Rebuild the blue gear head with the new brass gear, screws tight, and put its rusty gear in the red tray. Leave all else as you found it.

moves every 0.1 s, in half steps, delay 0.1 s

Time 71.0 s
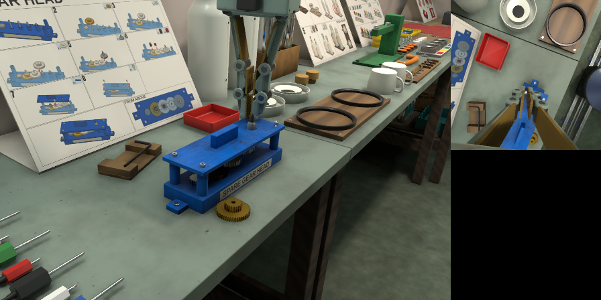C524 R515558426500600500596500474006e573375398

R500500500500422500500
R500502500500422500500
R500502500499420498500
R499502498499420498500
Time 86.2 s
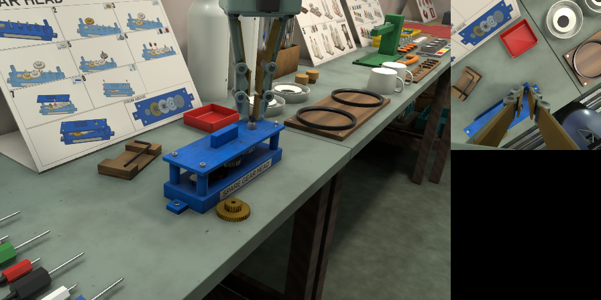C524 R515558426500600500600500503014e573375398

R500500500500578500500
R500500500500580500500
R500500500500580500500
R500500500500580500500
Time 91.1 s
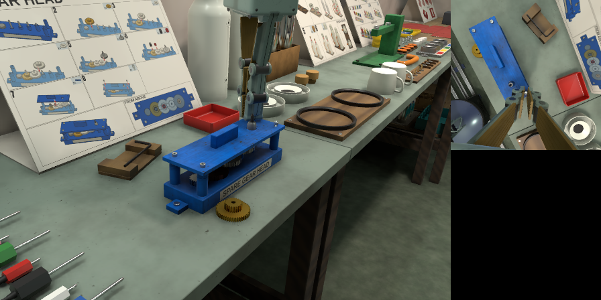C524 R515558426500600500451500587007e573375398

R500502500500420500500
R500502500500422500500
R500502500500422500500
R500502500500420500500
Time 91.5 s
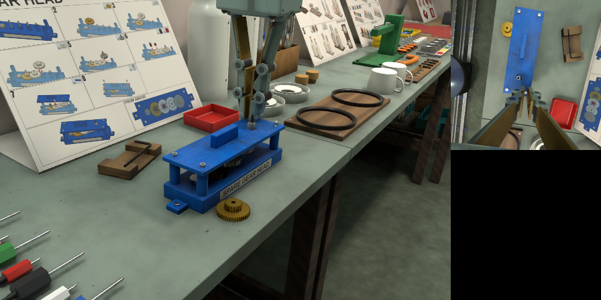C524 R515558426500600500410500544007e573375398

R500502500500420500500
R500502500500420500500
R500502500500420500500
R500502500500420500500
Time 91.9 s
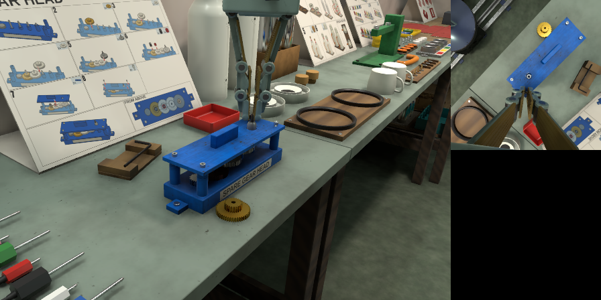C524 R515558426500600500401500485007e573375399

R500502500500422500500
R500502500500422500500
R500502500500430500507
R500502500500460500500
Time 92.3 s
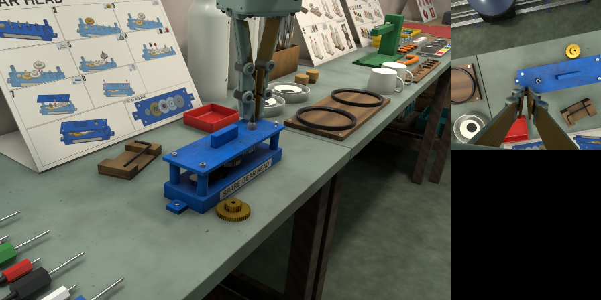C524 R515558426500600500427500432007e573375399

hold
hold
hold
hold
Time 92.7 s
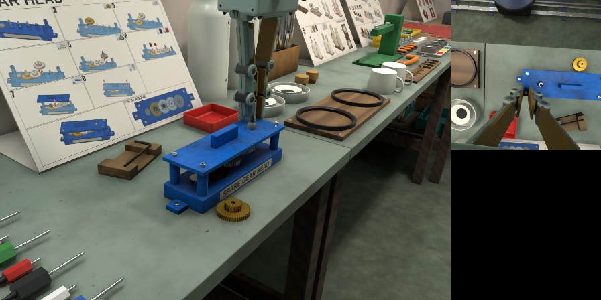C524 R515558426500600500434500425014e573375399

R500500500500534500500
R500500500500568500500
R500500500500580500500
R500500500500580500500
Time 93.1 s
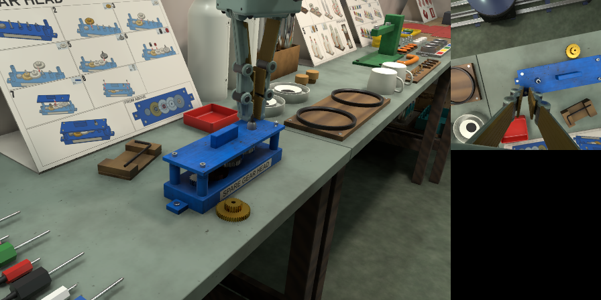C524 R515558426500600500410500456014e573375399

R500500500500580500500
R500500500500580500500
R500500500500578500500
R500500500500578500500
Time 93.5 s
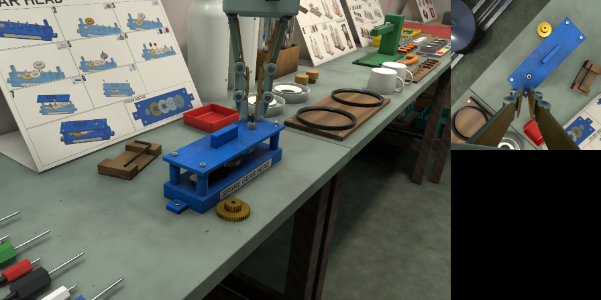C524 R515558426500600500401500515014e573375399

R500500500500580500500
R500500500500580500500
R500500500500580500500
R500500500500580500500
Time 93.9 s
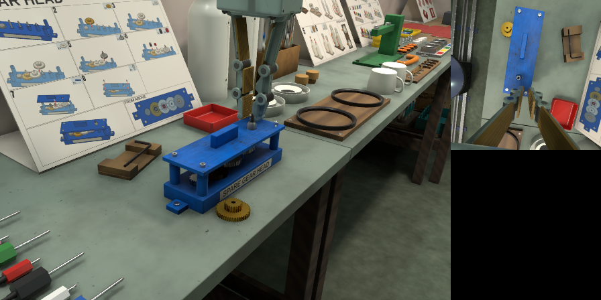C524 R515558426500600500427500569014e573375399

R499500498500580500500
R499500498500580500500
R500500500500580500500
R501500502500580500500
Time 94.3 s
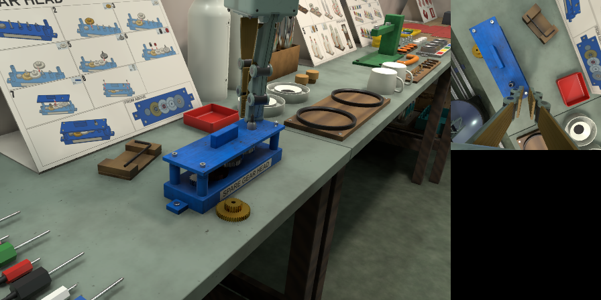C524 R515558426500600500480500598014e573375398

R500500500500578500500
R500500500500580500500
R500500500500580500500
R500500500500580500500
